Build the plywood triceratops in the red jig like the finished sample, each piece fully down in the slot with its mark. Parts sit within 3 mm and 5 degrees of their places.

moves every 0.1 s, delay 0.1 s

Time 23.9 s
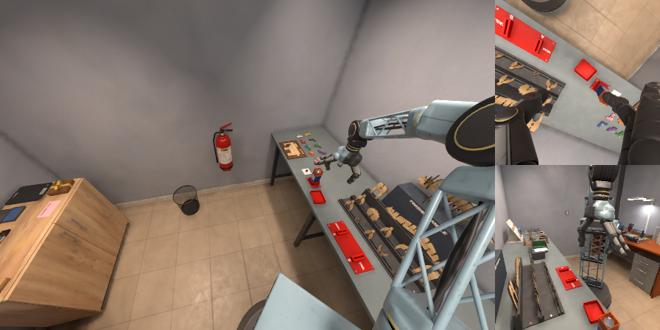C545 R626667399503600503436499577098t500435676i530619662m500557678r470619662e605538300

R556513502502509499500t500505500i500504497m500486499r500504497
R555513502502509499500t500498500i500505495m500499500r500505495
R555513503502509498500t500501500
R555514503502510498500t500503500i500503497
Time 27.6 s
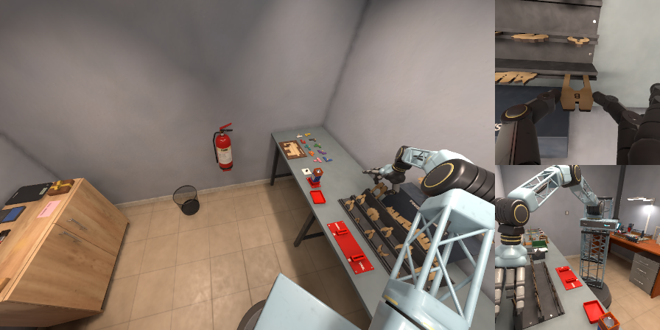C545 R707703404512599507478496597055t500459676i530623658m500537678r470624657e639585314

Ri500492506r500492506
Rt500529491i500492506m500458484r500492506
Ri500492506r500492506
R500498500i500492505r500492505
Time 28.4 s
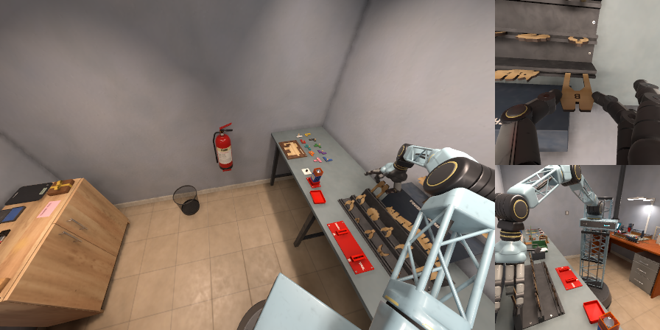C545 R707699404512599507477496597053t500460675i530604672m500536677r470605671e639583313

R480477469501483500500r500493504
R475486460501480499500
R471495455501479499500i500497501r500495503
R470499454501479500500
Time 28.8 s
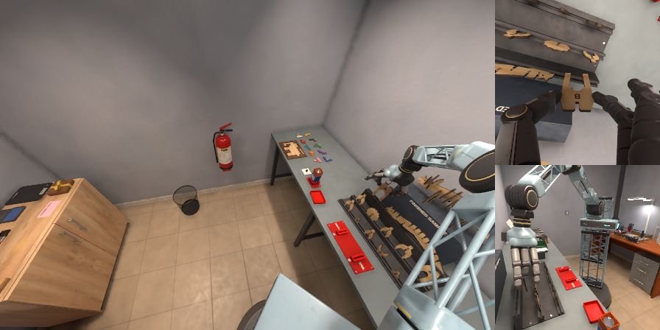C545 R698691391511599512453494588053t500460675i530597675m500536677r470598675e638565302

R469502453501479500500
R469504454501478500500
R469505453501478500500
R470505454501479500500
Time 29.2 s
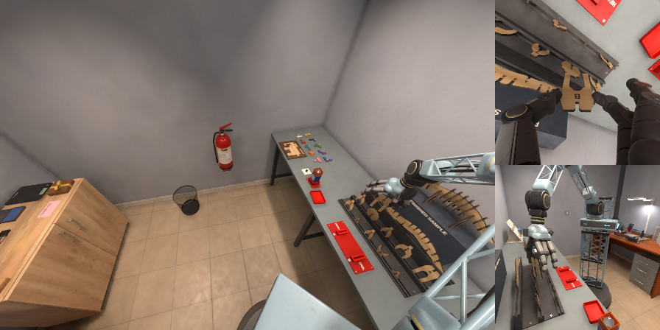C545 R685692372508598517429494570053t500460675i530595676m500536677r470595676e637549286

R470505453501479500500
R470505454500479500500
R470505454500478500500
R470505455501478500500
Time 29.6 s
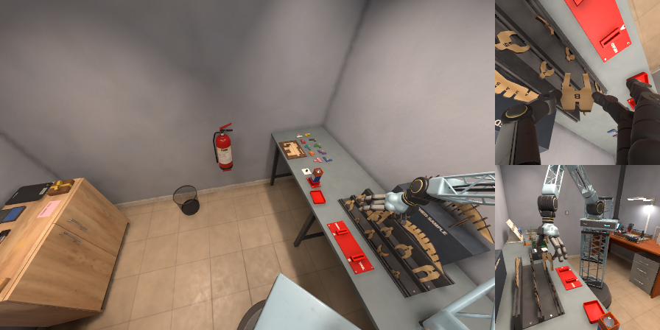C545 R673693354504598521411494545053t500460675i530595676m500536677r470595676e638541271

R470507454501479500500
R470507454501479500500
R469511455501479500500
R471514456501478500500
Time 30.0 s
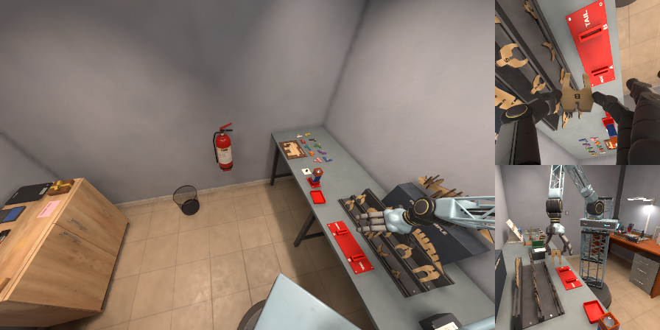C545 R659697333499597523401496512053t500460675i530595676m500536677r470595676e640535253

R473520458501478500500
R475527462501479500500
R481532472501483500500
R488532484501488500500
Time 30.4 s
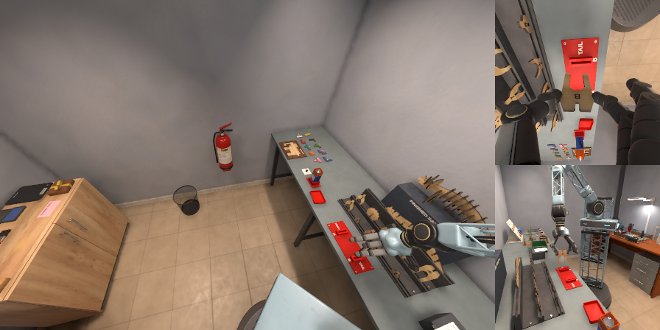C545 R649705319493597524401497486053t500460675i530595676m500536677r470595676e644537246

R496526493500493500500
R499518498
R500509499
hold
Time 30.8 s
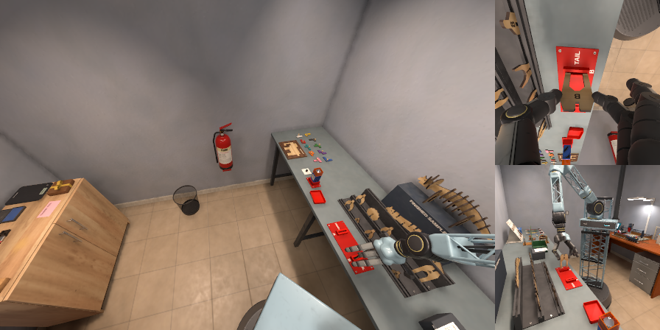C545 R647715316491597524403497477053t500460675i530595676m500536677r470595676e650543249

hold
hold
hold
R500501501
R501502503
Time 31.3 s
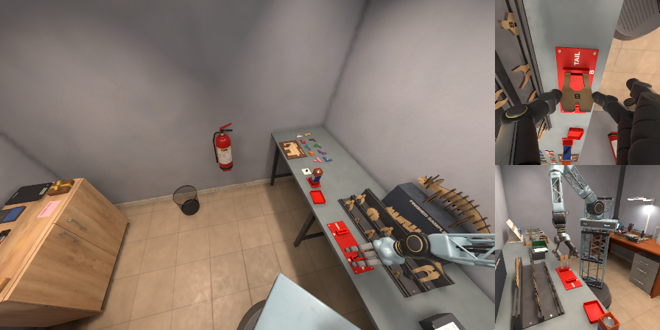C545 R647715316491597524403497477053t500460675i530595676m500536677r470595676e650544250

R501504504500501500500
R501505503
R499505501
R499505500
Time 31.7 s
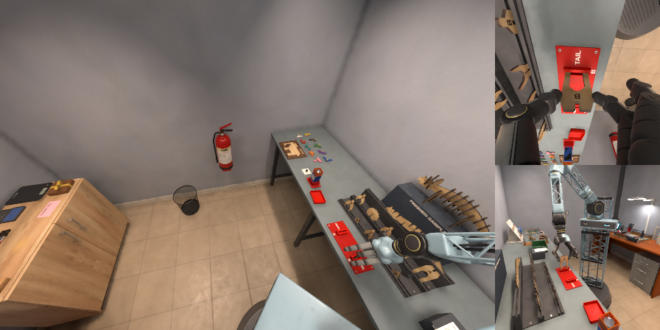C545 R648717317491597524402497478053t500460675i530595676m500536677r470595676e650545252

R500506500
R500506501
R500506500
R500506500
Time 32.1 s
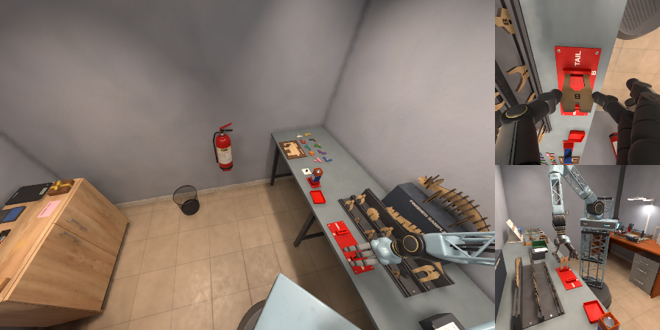C545 R647719317491597524402497478053t500460675i530595676m500536677r470595676e651546254

R500506500
R500504500
hold
hold
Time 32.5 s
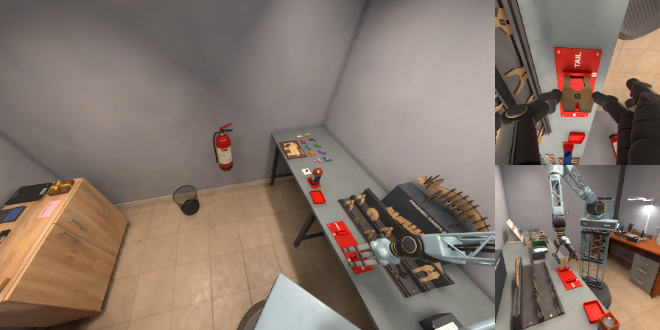C545 R648721317491597524402497478053t500460675i530595676m500536677r470595676e651547256

R500500500
hold
hold
hold
R500500500
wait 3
R500501501t500524493m500463487
R500501501499500500500t500510498m500484496
Rt500499500m500500501
hold
Rt500499500m500501500
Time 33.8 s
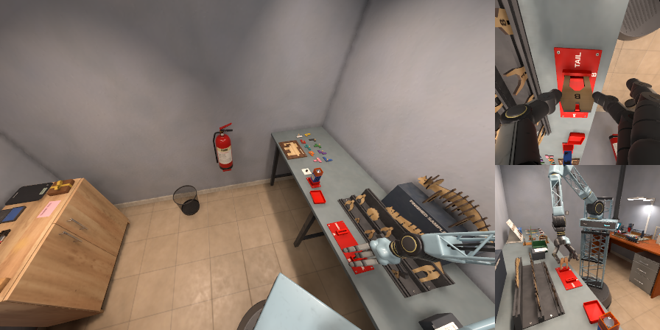C545 R648721317491597523403496478055t500459675i530595676m500538678r470595676e651547256

R500501500
R500501500t500498500m500501499
Rt500494500i500507497m500506500r500507497
Rt500489500i500516491m500511500r500517491
